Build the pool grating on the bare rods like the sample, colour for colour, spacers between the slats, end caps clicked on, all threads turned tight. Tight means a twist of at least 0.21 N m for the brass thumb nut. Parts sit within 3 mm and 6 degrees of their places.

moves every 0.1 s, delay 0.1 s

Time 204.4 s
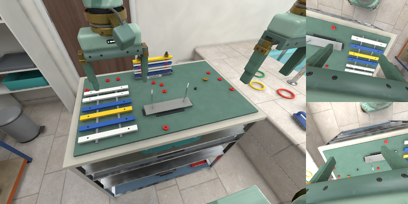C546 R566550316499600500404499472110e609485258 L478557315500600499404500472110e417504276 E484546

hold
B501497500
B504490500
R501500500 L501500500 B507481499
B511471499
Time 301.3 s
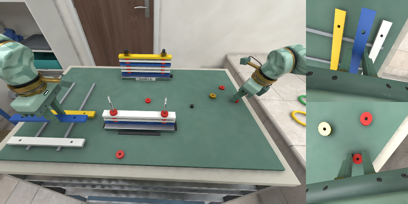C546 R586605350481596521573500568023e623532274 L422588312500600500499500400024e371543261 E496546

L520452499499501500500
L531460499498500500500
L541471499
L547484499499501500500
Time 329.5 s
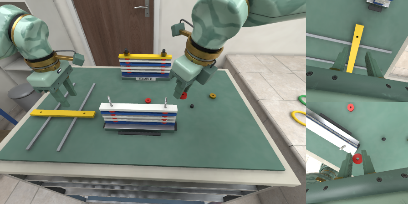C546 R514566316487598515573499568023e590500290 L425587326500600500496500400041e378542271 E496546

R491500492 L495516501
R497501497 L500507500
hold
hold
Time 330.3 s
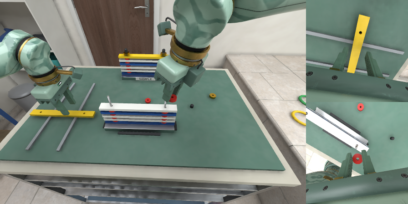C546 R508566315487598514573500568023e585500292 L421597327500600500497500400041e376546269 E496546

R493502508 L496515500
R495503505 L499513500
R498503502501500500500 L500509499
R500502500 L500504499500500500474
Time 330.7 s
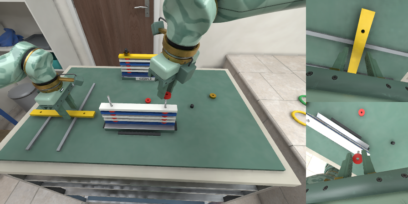C546 R506567318487598514573500568023e582501293 L419603327500600500497500400041e376549268 E496546

R500504499 L500501499
R500506500
R500509500
R499511500
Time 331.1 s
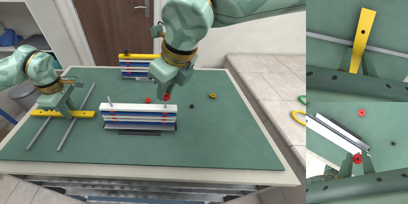C546 R505569318487598514573500568023e582501294 L419604327500600500497500400024e376549268 E496546

R499511500
R500510500
R500509500
R500509499
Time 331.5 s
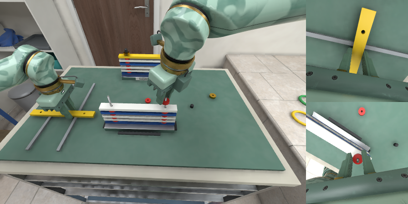C546 R505574318487598514573499568023e582504296 L419604327500600500497500400024e376549268 E496546

R500509499503500503500
R501508499506500506500
R501506498505500505500
R500505499
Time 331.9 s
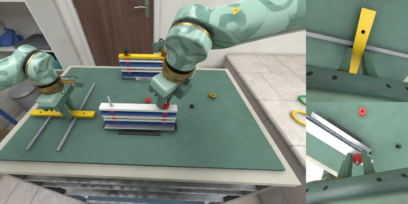C546 R506578318483597519573500568022e584506296 L419604327500600500497500400024e376549268 E496546

hold
hold
R500501499500500500518
hold
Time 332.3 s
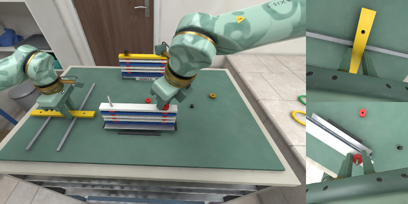C546 R505579318481596521573500568022e585507296 L419604327500600500497500400024e376549268 E496546

hold
hold
R501498499
R503493497
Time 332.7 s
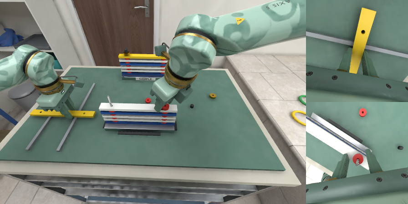C546 R505579318481596521573500568040e585507296 L419604327500600500497500400024e376549268 E496546

R505489496e503492494
R506488497
R505490501500500500503
R495498518
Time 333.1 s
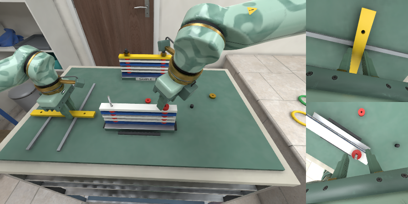C546 R508575317481596521573500568040e587505294 L419604327500600500497500400024e376549268 E496546

R482506537
R475510546
R474511547
R475512546
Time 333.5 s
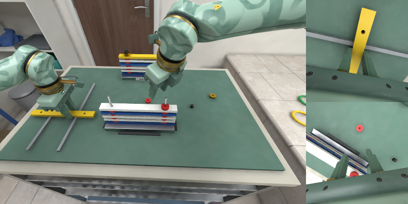C546 R500578333481596520573500568043e579508298 L419604327500600500497500400024e376549268 E496546

R476514543501500500500
R483525530
R492534515
R498529505
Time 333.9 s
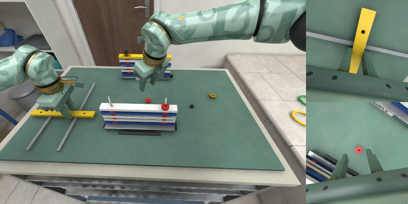C546 R491587348482596520573500568043e566516305 L419604327500600500497500400024e376549268 E496546

R500518501
R500509499
hold
hold
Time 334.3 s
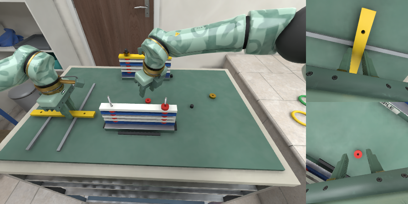C546 R491595349481596520573500568043e564522306 L419604327500600500497500400024e376549268 E496546

hold
R500504500
R499510500
R499515500
R500517500
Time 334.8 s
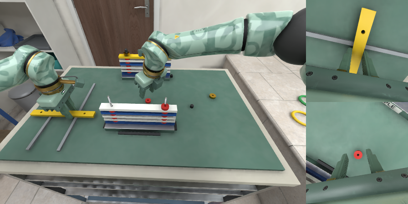C546 R491598349481596520573500568043e563524307 L419604327500600500497500400024e376549268 E496546

R500516499
R500512499
R500508499
R500504500
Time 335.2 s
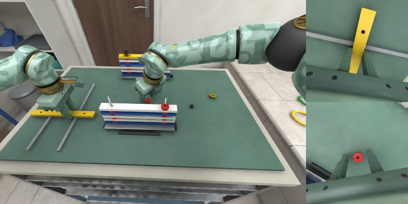C546 R491604349481596520573500568043e563528308 L419604327500600500497500400024e376549268 E496546

hold
hold
R500499499500500500474
hold
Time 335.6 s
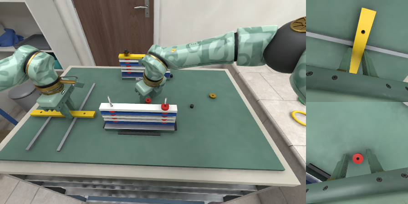C546 R491605349481596521573500568043e563528308 L419604327500600500497500400024e376549268 E496546

hold
hold
hold
hold
R500494500
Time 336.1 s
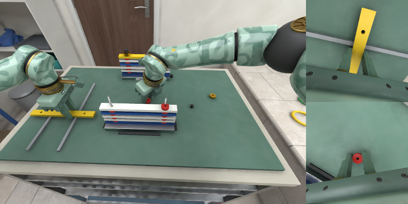C546 R491605349481596520573500568024e563528308 L419604327500600500497500400024e376549268 E496546

R500487499500499500500
R496479493500495499500
R491474486499490499500
R486472480499486498500
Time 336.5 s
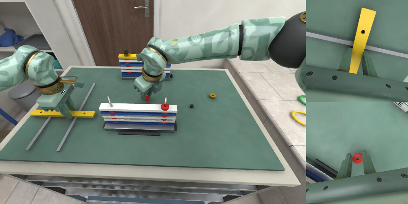C546 R489598347481596519569499572024e563525307 L419604327500600500497500400024e376549268 E496546

R484472476499484498500
R483472475499483498500
R483473475499482498500
R483473475499482498500
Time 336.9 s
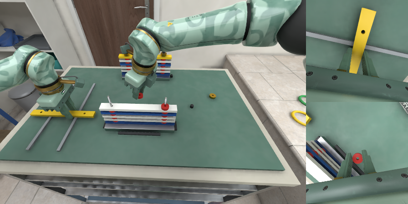C546 R481584335479597513546498589024e560516305 L419604327500600500497500400024e376549268 E496546

R483473476499483498500
R483473476499483498500
R484473476498483498500
R485474476499483498500
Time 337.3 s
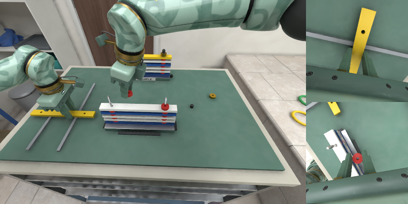C546 R475574326479598507524499597024e556511303 L419604327500600500497500400024e376549268 E496546

R486477478499485498500
R489486484499489499500
R494494491500493499500
R497499496
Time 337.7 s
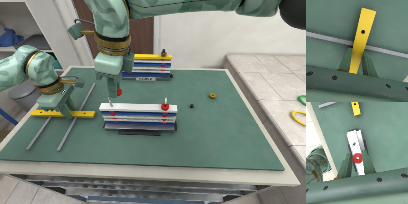C546 R470566318481598501505500600024e551506300 L419604327500600500497500400024e376549268 E496546

hold
hold
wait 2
R496500500
R491500500
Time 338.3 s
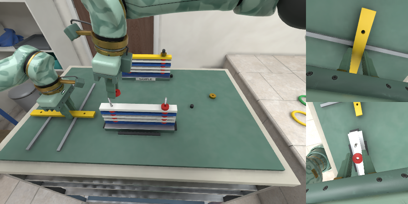C546 R469566318481598501503499600024e549506300 L419604327500600500497500400024e376549268 E496546

R488500499
R488501499
R490502500500500501500
R493502500
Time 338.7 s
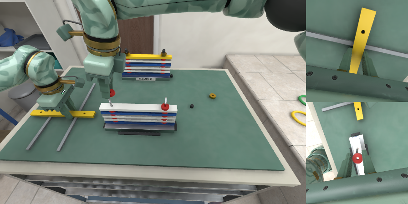C546 R464567317481598501503500600024e544507300 L419604327500600500497500400024e376549268 E496546

R496502500
R499502500500500500500
R500504500
R500507499
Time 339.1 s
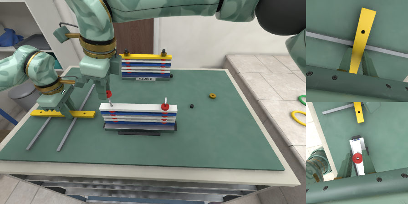C546 R462568318481598501503500600024e543508300 L419604327500600500497500400024e376549268 E496546

R500510499
R500511499
R500511500
R500510500
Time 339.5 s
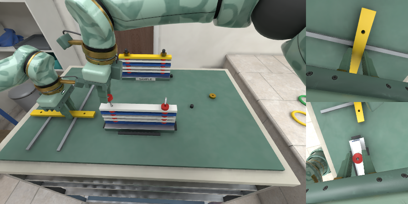C546 R462572318481598501503500600024e543510301 L419604327500600500497500400024e376549268 E496546

R500509500
R500508499500500501500
R500508499500500505500e508503503
R501508500500500508500e518508506
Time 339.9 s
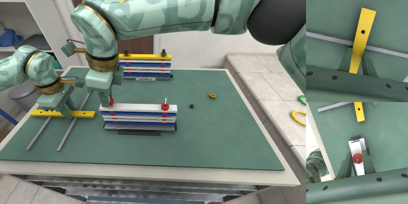C546 R462576318479598501503500600024e545512302 L419604327500600500497500400024e376549268 E496546

R502507499500500506500e512507505
R501505499
R501503499
hold
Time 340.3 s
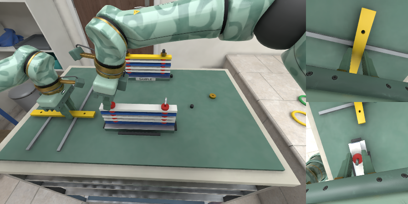C546 R462579318472596501503500600023e548514303 L419604327500600500497500400024e376550268 E496546

hold
R501501500500500500518 L500494500
R501500500 L501485500
R503494499 L503473499
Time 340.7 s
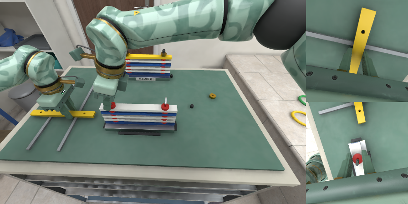C546 R463580318472596501503500600036e548515303 L419603327500600500497500400024e376549268 E496546

R508488498 L505462498
R520484498 L507454497499500500500
R532480499 L510449496
R540476500 L516448496498500500500
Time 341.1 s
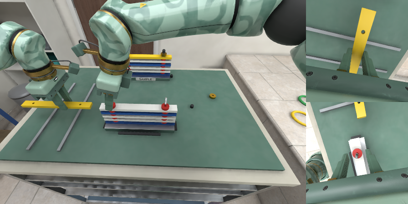C546 R469574317472596501504500600041e557510303 L422585326500600499497499400024e377539270 E496546

R544474500 L522452494
R546475500 L532462492e517481516
R548478501 L542472491499501501500e522487520
R550483501 L549484490
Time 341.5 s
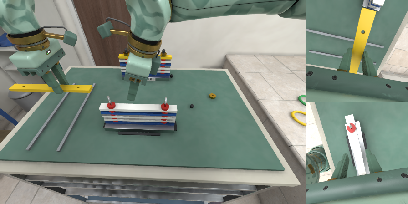C546 R485565318472596502503499600041e571506300 L431568324500600498497498400024e382531275 E496546

R551489501 L551493489499500500500
R552495501 L552499488
R552501501 L553500489499500499500
R552507501 L553501489
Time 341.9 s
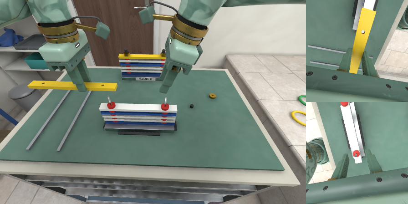C546 R510560319472596502503499600041e596507291 L456564319499600496497496400024e398529287 E496546

R551513501 L553501489499500500500e539505521
R548520501 L553501488e541506519
R544525501 L551502489499500499500e543505516
R539527501 L547503490499501499500e540504512
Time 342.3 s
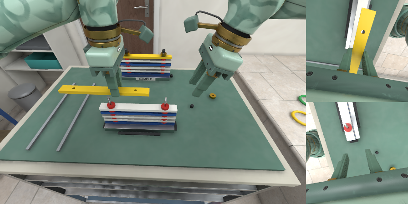C546 R531566320472596501503500600041e612514282 L479564315499600495497495400024e416530296 E496546

R533525501 L540504491e536505509
R523518500 L526505494e523505505
R514511500 L513505497
L504503499
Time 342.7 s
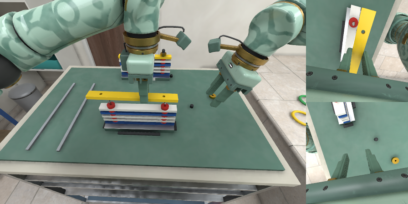C546 R544576320472596501503500600041e618520277 L494566312499600494496494400024e427532298 E496546

R501500500 L500501499
hold
hold
hold
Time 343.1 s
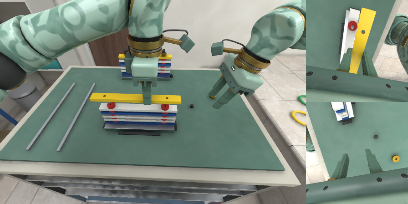C546 R545577320472596501503500600041e619520277 L495567312500600494496494400024e427532299 E496546

L500500504
L500500508500499500500
L500500509
L500500508
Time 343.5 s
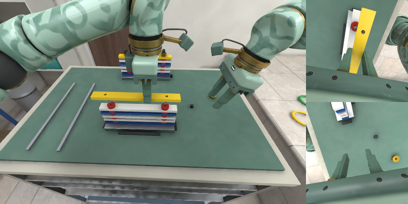C546 R545577320473596501503500600041e619520277 L495567314500600494497494400024e428532299 E496546

L500501507
L500501505
R500500499 L500502502
L500503500
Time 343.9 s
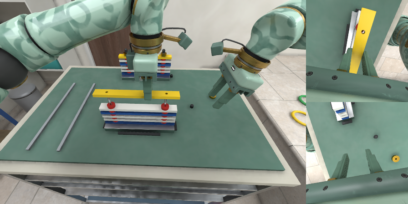C546 R545577320473596501503500600041e619520277 L495568317500600494497494400024e428532299 E496546

L500504499
L499506500
L499509500
L500511500
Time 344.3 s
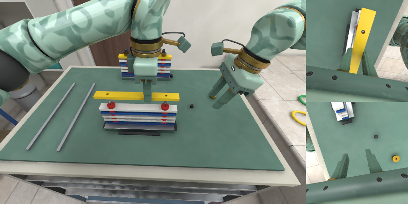C546 R545577320473596501503500600041e619520277 L495571317500600494497494400024e428534299 E496546

L500511500
L500510501
L500508501
L500505501
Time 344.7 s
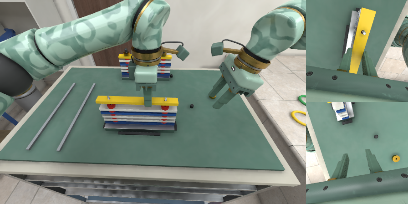C546 R545577320473596501503500600041e619520277 L495576317500600494497494400024e427537299 E496546

L499504501
L499503501
L499502501
hold
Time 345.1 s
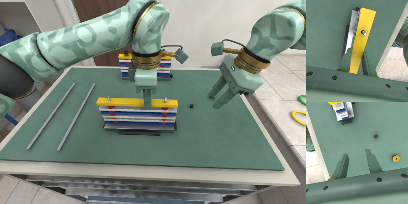C546 R545577320472596501503500600041e619520277 L494577317500600494497494400024e427538299 E496546

hold
hold
L500502500504500500500
L501505500507500500500
L501503499505500500500
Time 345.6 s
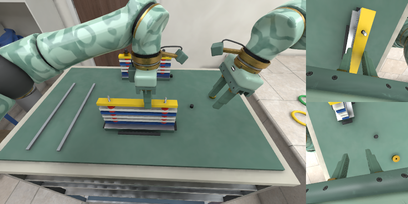C546 R545577320473596501503500600041e619520277 L495578317500600498497498400024e426539299 E496546

L500500499
hold
hold
R500495500 L500500500500500500514
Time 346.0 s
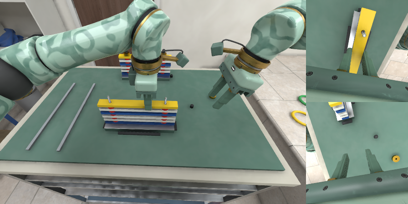C546 R545577320473596501503500600041e619520277 L495578317500600500497500400024e426539299 E496546

R500490500 L500499500
R500481499 L500494499
R500474499 L497488498500499500500
R500471499 L488484497499494500500
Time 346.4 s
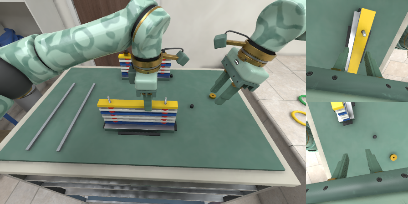C546 R545569320472596501503500600041e618518276 L494576317500600500498500400038e426537299 E496546

R500473499e496486497 L478482496499488500500e483495497
R499479499 L471485494499484500500
R499487500 L467488493498482501500
R500494500 L466490494498482501500e470492490
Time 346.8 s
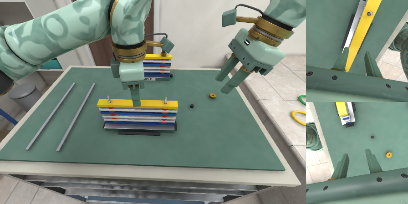C546 R545560320472596501503500600041e617513275 L483569314500600498520498402038e416535296 E496546

L466491494498482500500e469491488
L466491493498482500500e471496488
L466492493497482501500
L466494494497482501500
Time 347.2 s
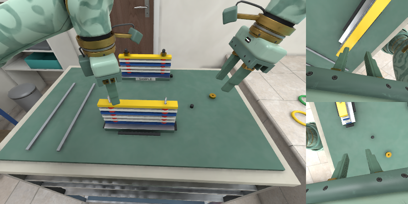C546 R545560320472596501503500600041e617513275 L468566312501600495546495411038e403533291 E496546

L466495494498482501500
L466497493498482501500
L466498493498483500500e471497479
L465498494498482500500e472498478
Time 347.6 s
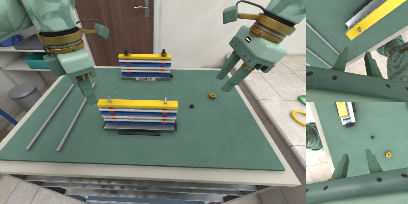C546 R545560320472596501503500600041e617513275 L455564309502600493566494425038e394534285 E496546

L465498494498482501500
L466499494498482501500
L466499494498483500500
L466499493498483500500
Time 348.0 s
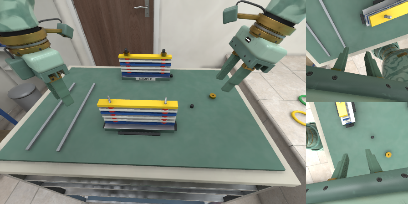C546 R545560320472596501503500600041e617513274 L439564307504600491584492446038e382534275 E496546

L466498493498482501500
L466497494498482501500
L465497494498482501500
L466497494498482501500
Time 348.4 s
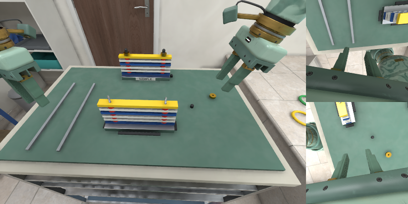C546 R545560320472596501503500600041e617513275 L422563304506599489596491474038e371534261 E496546

L466497494498482500500
L466496494498482500500
L466495494498483501500
L467495494498483501500
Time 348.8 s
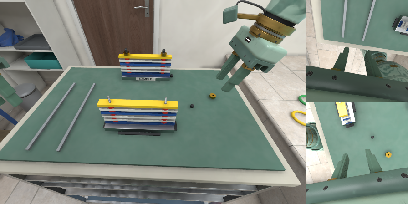C546 R545560320472596501503500600041e617513275 L409562302509599488600491499038e367534253 E496546

L469496494498483500500e493495481
L476497496498487500500e495495485
L484497497499492501500e497496491
L492499498500496501500e498498495
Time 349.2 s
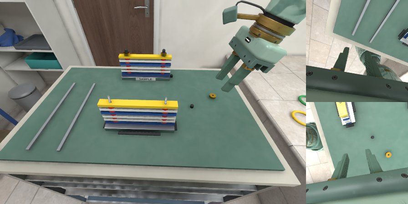C546 R545560321472596501503500600041e617513275 L397560300512599487597491521038e364533245 E496546

hold
hold
hold
hold
B500501496
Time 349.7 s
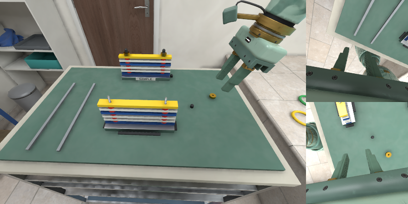C546 R545560320472596501503500600041e617513275 L395560299511599488597492523038e364532243 E496546

B499502489
B498504480
B497506472
B496507465
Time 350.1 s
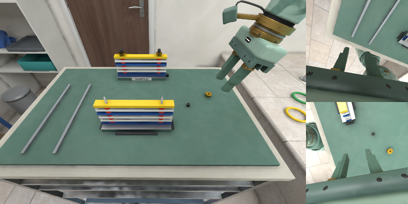C546 R545560320472596501503500600041e617513276 L395560299511599488597492523038e364532242 E496546

B495508458
B495510451
B494512444
B494513439
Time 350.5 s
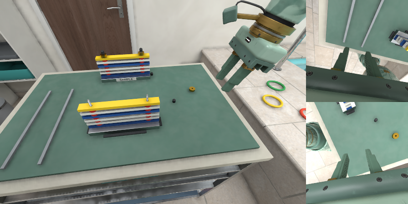C546 R545560320472596501503500600041e617513274 L395560299511599488597492523038e364532243 E496546

B494514433
B493515428
B492515426
L500499499 B492516423
